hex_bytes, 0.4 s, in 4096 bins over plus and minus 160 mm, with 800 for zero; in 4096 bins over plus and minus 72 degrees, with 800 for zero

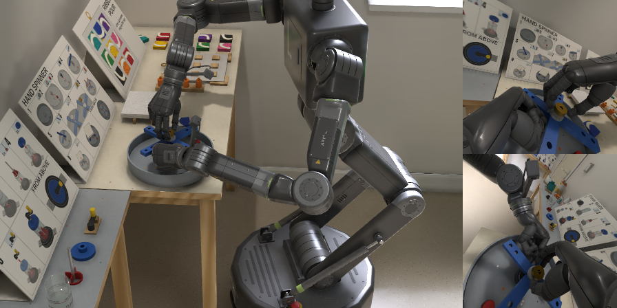R -176 1051 1621, 0 100 2, -44 1 -90, 34, tips 15 22 124, 24 71 125, 7 71 125, -10 41 66, -21 39 59. L -179 1088 1586, 0 50 86, 100 0 0, 0, tips 21 -44 80, 19 -40 121, 6 -44 74, -10 -41 66, -22 -39 60. Base. Camera 1162, 0 57 82, 100 0 0

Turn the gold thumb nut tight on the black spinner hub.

7FA8107FF7F9806427A5A8008008008008008008008008008008008008008008007FE8017FD800800800FFF800800800800800800800800800800800800800800800800800800
